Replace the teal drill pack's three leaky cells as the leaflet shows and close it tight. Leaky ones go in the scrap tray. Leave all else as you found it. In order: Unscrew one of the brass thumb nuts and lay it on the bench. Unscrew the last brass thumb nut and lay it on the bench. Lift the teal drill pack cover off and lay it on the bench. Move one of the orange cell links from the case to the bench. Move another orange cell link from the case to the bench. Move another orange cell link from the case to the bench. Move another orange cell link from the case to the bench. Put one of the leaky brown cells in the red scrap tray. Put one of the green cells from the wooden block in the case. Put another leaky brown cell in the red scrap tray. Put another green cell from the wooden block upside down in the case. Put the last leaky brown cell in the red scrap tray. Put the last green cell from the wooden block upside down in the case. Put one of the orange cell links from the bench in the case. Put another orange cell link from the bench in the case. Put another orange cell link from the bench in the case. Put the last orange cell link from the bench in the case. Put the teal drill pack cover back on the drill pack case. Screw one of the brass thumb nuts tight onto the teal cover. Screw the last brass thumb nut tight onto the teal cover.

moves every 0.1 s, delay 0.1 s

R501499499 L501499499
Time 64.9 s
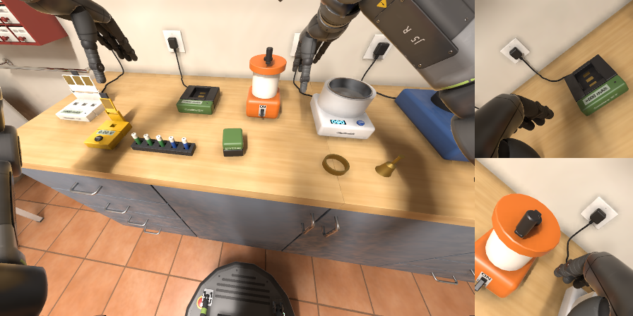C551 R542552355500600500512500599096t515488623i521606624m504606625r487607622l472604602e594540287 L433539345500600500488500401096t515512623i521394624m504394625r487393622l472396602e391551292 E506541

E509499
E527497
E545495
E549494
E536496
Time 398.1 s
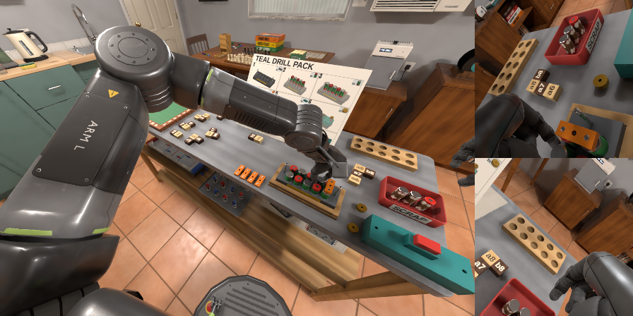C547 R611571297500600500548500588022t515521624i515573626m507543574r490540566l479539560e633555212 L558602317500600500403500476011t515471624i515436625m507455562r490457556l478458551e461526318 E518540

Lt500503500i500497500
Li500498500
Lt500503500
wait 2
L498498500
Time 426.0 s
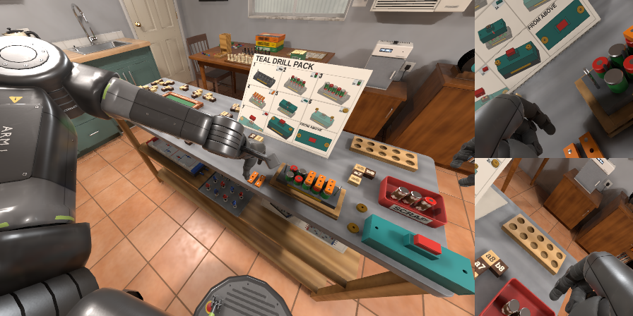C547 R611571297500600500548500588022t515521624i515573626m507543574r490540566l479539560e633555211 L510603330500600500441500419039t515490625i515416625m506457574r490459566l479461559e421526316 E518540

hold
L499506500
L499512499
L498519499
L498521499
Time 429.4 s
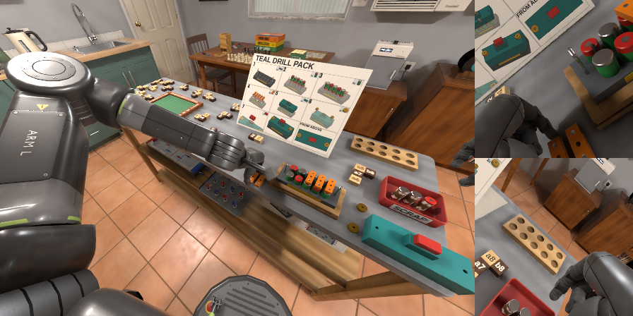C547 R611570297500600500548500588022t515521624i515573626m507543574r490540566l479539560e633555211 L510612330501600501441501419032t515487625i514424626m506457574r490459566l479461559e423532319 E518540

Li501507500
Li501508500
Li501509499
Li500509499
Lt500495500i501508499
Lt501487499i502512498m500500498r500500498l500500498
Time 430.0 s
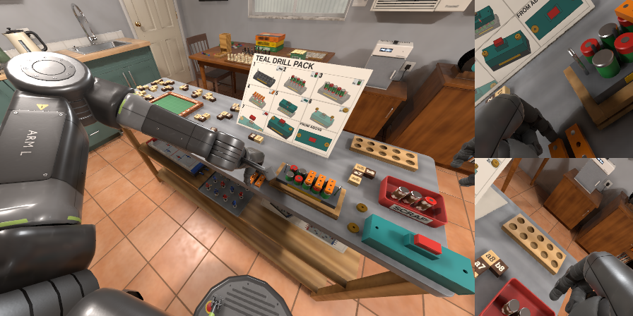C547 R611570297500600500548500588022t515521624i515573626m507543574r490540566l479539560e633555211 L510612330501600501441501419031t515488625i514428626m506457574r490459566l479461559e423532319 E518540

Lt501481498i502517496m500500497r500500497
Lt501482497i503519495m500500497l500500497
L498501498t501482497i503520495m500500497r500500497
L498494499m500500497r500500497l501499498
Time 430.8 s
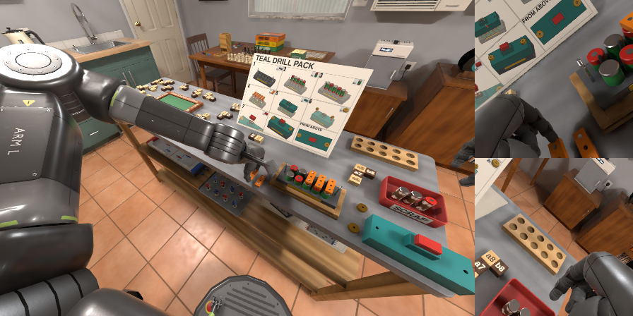C547 R611570297500600500548500588022t515521624i515573626m507543574r490540566l479539560e633555211 L510605329500600500441500419028t515485625i514428626m507456567r491459560l479460554e422529317 E518540

L525451494
L538455491m500500497r500499498l500499498
L547462489
L553474487e553481498
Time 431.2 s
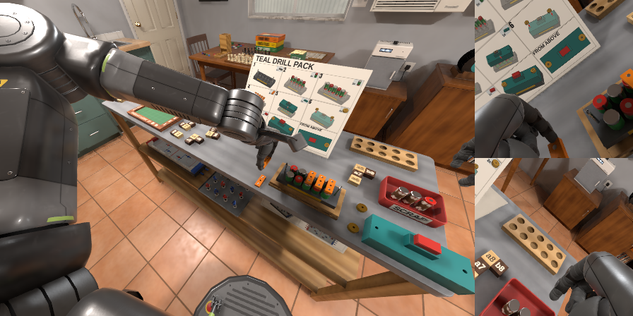C547 R611570297500600501548500588022t515521624i515573626m507543574r490540566l479539560e633555212 L521589327500600500441500419028t515485625i514428626m507456564r490459557l478459552e428518314 E518540

L555484487m500499499r499499499l500499499
L548498488
L538508490
L524517494
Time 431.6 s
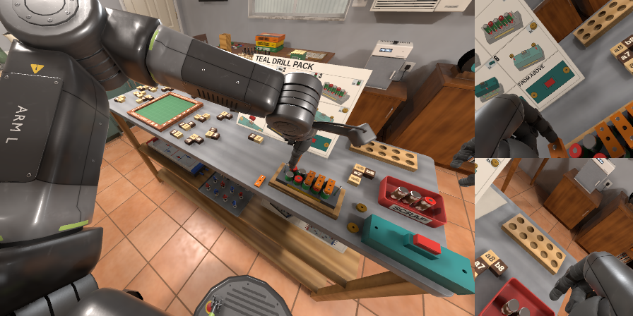C547 R611571297500600500548500588022t515521624i515573626m507543574r490540566l479539560e633555212 L540584323500600500441500419029t515485625i514428626m507456563r490458556l478458551e447514314 E518540

L512521497
L503522499e511508503
L500518499
L499511499
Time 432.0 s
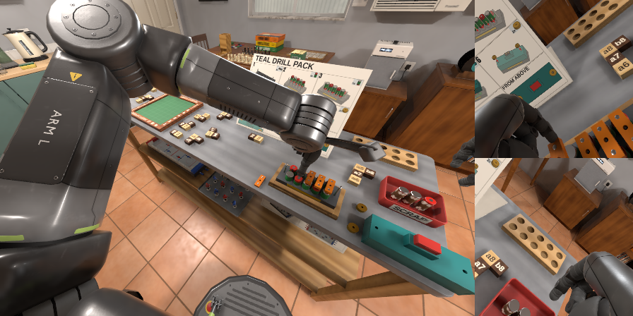C547 R611570297500600500548500588022t515521624i515573626m507543574r490540566l479539560e633554212 L545592321500600500441500419029t515485625i514428626m507455563r490458556l478458551e456517315 E518540

Lt499482497r500499500
hold
hold
hold
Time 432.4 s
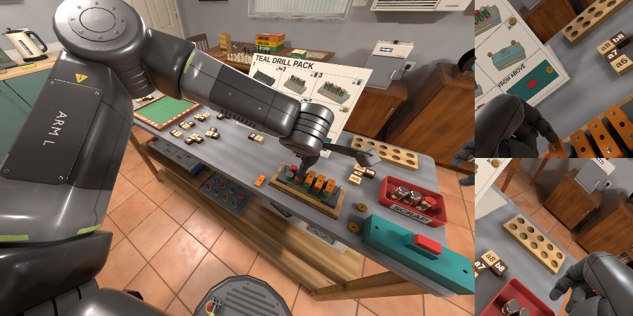C547 R611570297500600501548500588022t515521624i515573626m507543574r490540566l479539560e633555212 L545594321500600500441500419029t514485624i514428626m507455563r490457556l478458551e457518315 E518540

L499500500
L499501499501501500500t502482497
L499502499
L499502499
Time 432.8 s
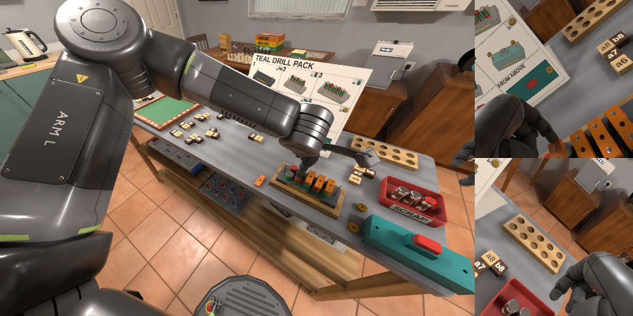C547 R611570297500600500548500588022t515521624i515573626m507543574r490540566l479539560e633555212 L545594321500600501441501419029t514486624i514428626m507455563r490457556l478458551e457518315 E518540

L499503499
L499503499
L499503499
L498502500
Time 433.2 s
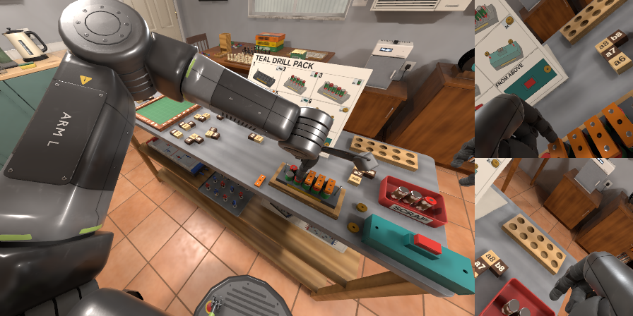C547 R611570297500600500548500588022t515521624i515573626m507543574r490540566l479539560e633555212 L546596321500600501440501420029t514486624i514428626m507455563r490457556l478458551e457519316 E518540

L498502500
L498502499
L499503499
L499503499
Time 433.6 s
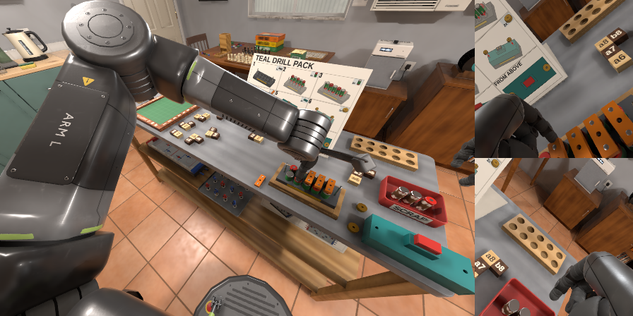C547 R611570297500600500548500588022t515521624i515573626m507543574r490540566l479539560e633555212 L545597321500600501441501420029t514485624i514428626m507455563r490457556l478458551e457519316 E518540

hold
hold
hold
Lt501491499i502510498
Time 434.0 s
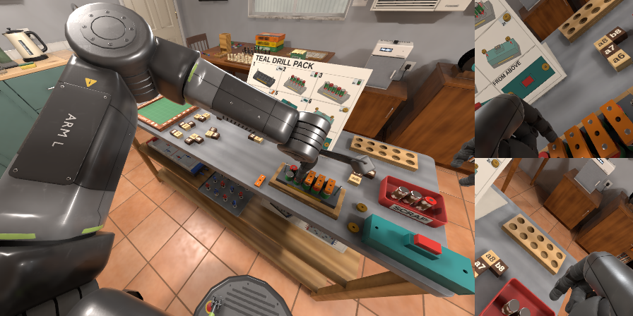C547 R611570297500600500548500588022t515521624i515573626m507543574r490540566l479539560e633555212 L546598321500600501441501420029t514485624i514428626m507455563r490457556l478458551e458520316 E518540

Lt500501500i500501500
Li500499500
Lt500502500i500499500
Lt500502500i500499500
Lt500503500i500498500
Lt500507500i500489499m500501504r500501502l501502502
Lt501505500i501489499m500502507r500502506l500501503
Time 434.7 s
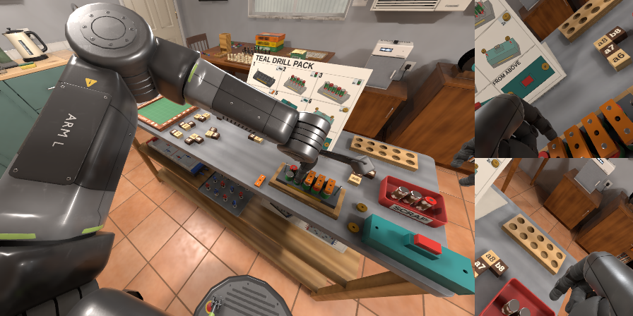C547 R611570297500600500548500588022t515521624i515573626m507543574r490540566l479539560e633555212 L545598321500600501440501420035t514489624i514424626m507456563r490457556l478458551e458520316 E518540

Lt501501500i501493500m500501508r500500505l501502506
Lt501498500i501499500m500500506r500501503l500501504
L499498499m500499504r500500502
Li500501500m500499503r500500502l500500502
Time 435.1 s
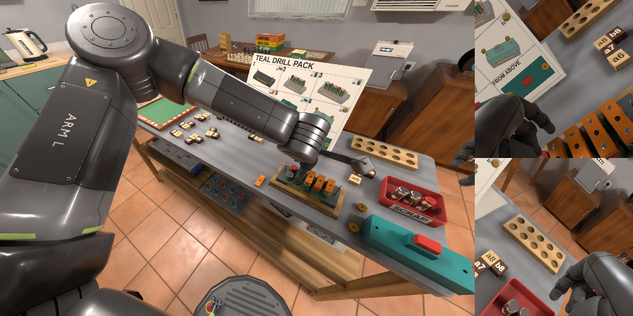C547 R611570297500600500548500588022t515521624i515573626m507543574r490540566l479539560e633555212 L545598321500600501440501420041t515491624i515415625m507457572r490459562l478460556e458520316 E518540

Lt500499500i500501500r500500502
L499498500r500500502
L499497500r500500502l501500501
L499496500r500500502
L498493499r500501501
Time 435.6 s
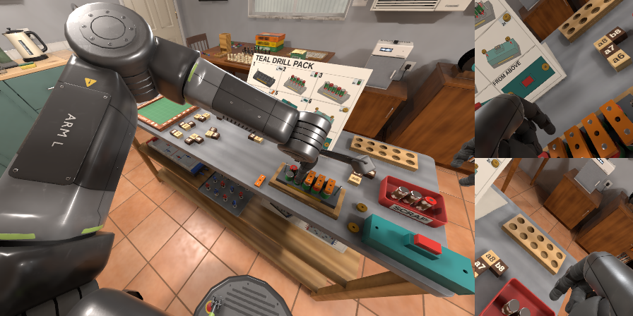C547 R611570297500600500548500588022t515521624i515573626m507543574r490540566l479539560e633555212 L546597321500600501440501420039t515490624i515416625m507456574r490459565l478460558e458520316 E518540

L498487499r500501501l500501501
L498480499
L498475499e494487494
L494474500e491487494
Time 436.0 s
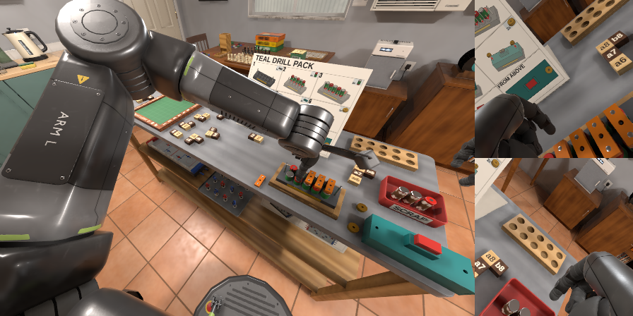C547 R611570297500600500548500588022t515521624i515573626m507543574r490540566l479539560e633555212 L545593321500600501441501420039t515490624i515416625m507456574r490460566l479461559e457518315 E518540

L487477501e484488495
L475484502e474493498
L463491504e464496499
L454500506e456501500
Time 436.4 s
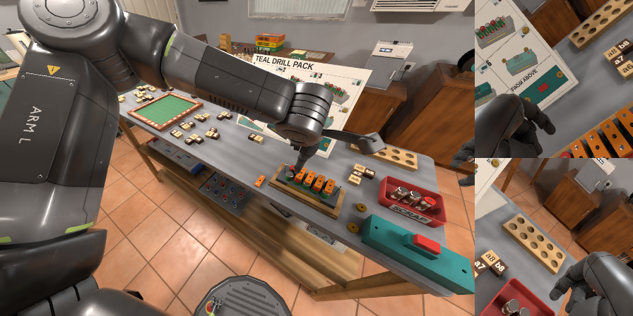C547 R611571297500600501548500588022t515521624i515573626m507543574r490540566l479539560e633555212 L541586322500600501440501420039t515490624i515416625m507456574r490460566l478461560e451514314 E518540

L448509507499499500500e453507500
L451519506e456512501
L458525505
L469530503
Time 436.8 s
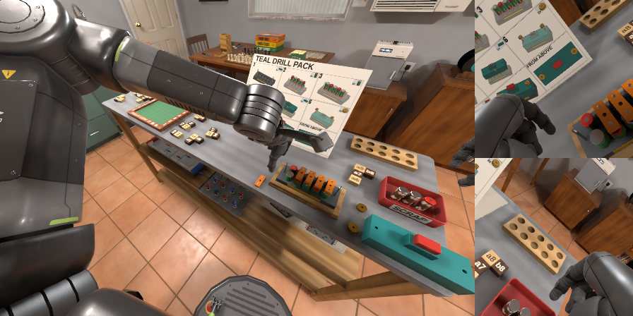C547 R611571297500600500548500588022t515521624i515573626m507543574r490540566l479539560e633555212 L522589325500600500441500419039t515490624i515416625m507456574r490460566l478461560e430517314 E518540

L481529501
L491525500
L497520499
L499514500
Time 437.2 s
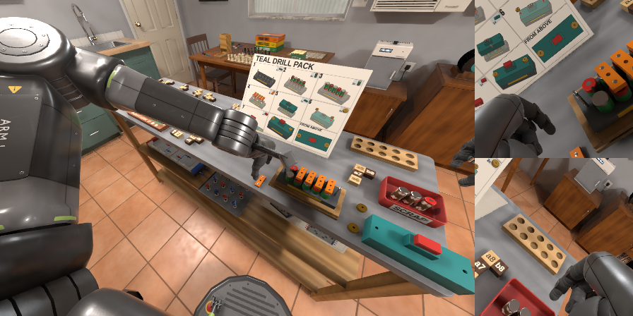C547 R611571297500600500548500588022t515521624i515573626m507543574r490540566l479539560e633555211 L516599326500600500441500419039t515490624i515416625m507456574r490460566l478461560e427522316 E518540

hold
hold
hold
L499505499e504501501
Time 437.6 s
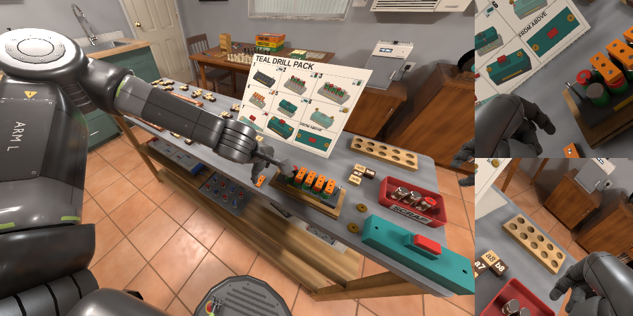C547 R611571297500600500548500588022t515521624i515573626m507543574r490540566l479539560e633555211 L516603326500600500441500419039t515490624i515416625m507456574r490460566l478461560e428525317 E518540

L499512499e506505503
L499519499500499500500e508508505
L499521500
L498520500
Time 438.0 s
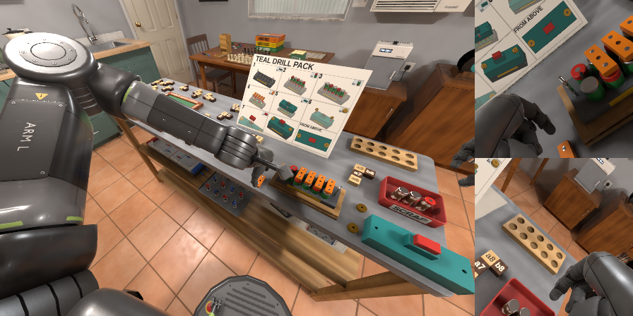C547 R611571297500600500548500588022t515521624i515573626m507543574r490540566l479539560e633555211 L516609326500600500442500419039t515490624i515416625m507456574r490460566l478461560e430527319 E518540

L499515500
L499508499
hold
hold
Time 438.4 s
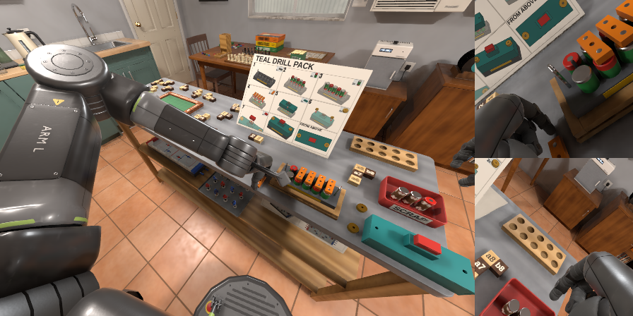C547 R611571297500600501548500588022t515521624i515573626m507543574r490540566l479539560e633555211 L516613326500600500442501419039t515490624i515417625m507456574r490460566l478461560e431530320 E518540

hold
Lt500498500i500503500
Lt500495500i500505500
Li500506500
hold
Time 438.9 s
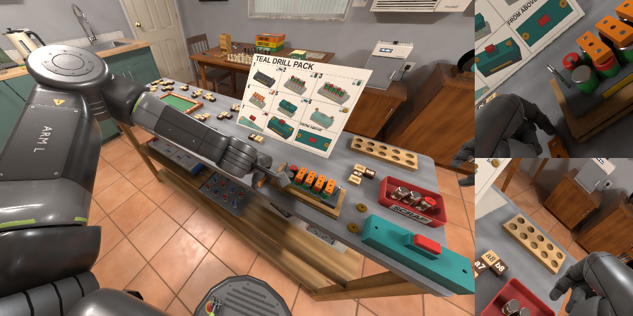C547 R611571297500600500548500588022t515521624i515573626m507543574r490540566l479539560e633555212 L516613326501600501442501419036t515487624i515417625m507456574r490460566l478461560e431530320 E518540

Lt500501500
hold
Lt500498500i501503500
Lt500491499i501509499m500500498r500500498l500499498
Lt501485498i502515498m500500497r500500497l501500497
Lt501484498i502516498m500500497l501499497
Lm500500497r500500497l501499497
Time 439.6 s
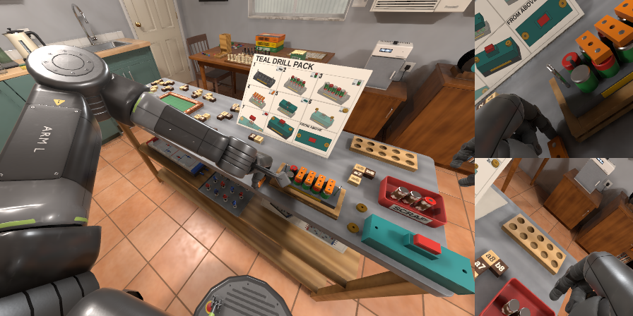C547 R611571297500600501548500588022t515521624i515573626m507543574r490540566l479539560e633555212 L516613326500600500442501419030t515485624i515426624m507456572r490460564l479461557e431530320 E518540

Lt501482497i501513498m500500497r500500497
Lm500500497l500500498
Lm500500497r500500497l500500498
hold
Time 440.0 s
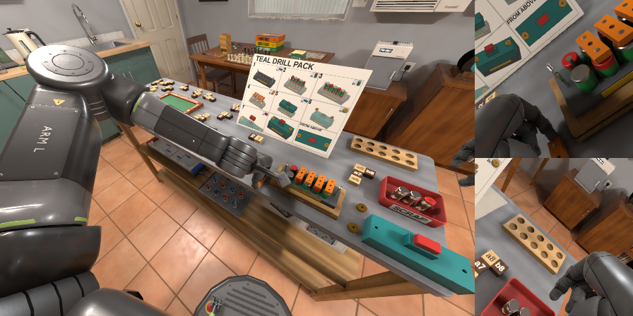C547 R611571297500600501548500588022t515521624i515573626m507543574r490540566l479539560e633555212 L516613326500600500442501419029t515485624i515426624m507456568r490460560l479460554e431530320 E518540

Lm500500497r500499497l500499498
hold
L498500500m500500497r500499498l500499498
L498494501
L499486501
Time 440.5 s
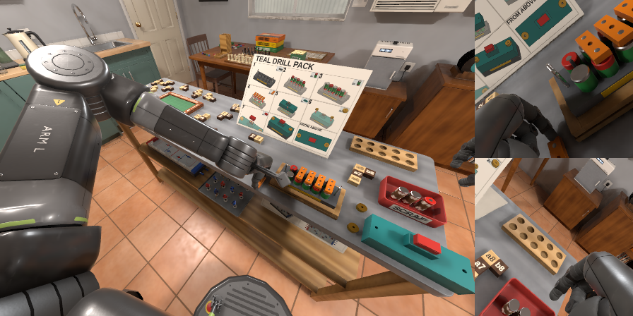C547 R611571297500600501548500588022t515521624i515573626m507543574r490540566l479539560e633555212 L516613326500600500442500419028t515484624i515426624m507456564r490459557l478459552e431530320 E518540

L500474500m500499499r500499499
L502466499
L507458499e500472488
L514453499i502514498r499498499
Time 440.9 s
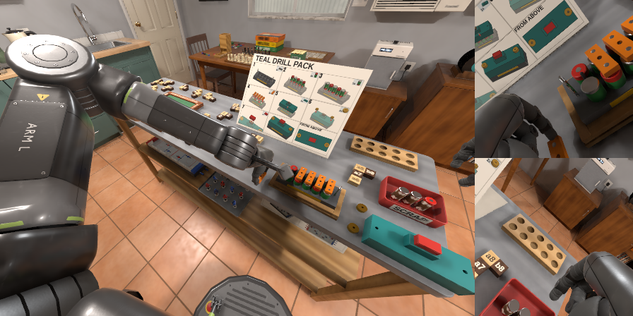C547 R611571297500600500548500588022t515521624i515573626m507543574r490540566l479539560e633555211 L516603326500600500442500419028t515483624i515425625m507455563r490458556l478459551e429523317 E518540

L523454499
L531460498
L538472498
L540482498500501500500e538491499
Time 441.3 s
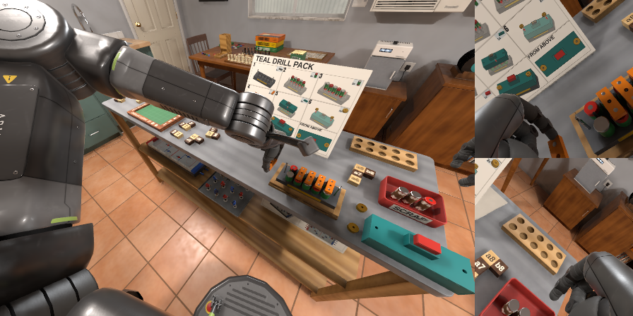C547 R611571297500600501548500588022t515521624i515573626m507543574r490540566l479539560e633555212 L524589326500600500442500419028t515483624i516425625m507455563r490457556l478459551e434516314 E518540

L535497498e536497501
L527506499e530502502
L515515499e521507504
L507519500
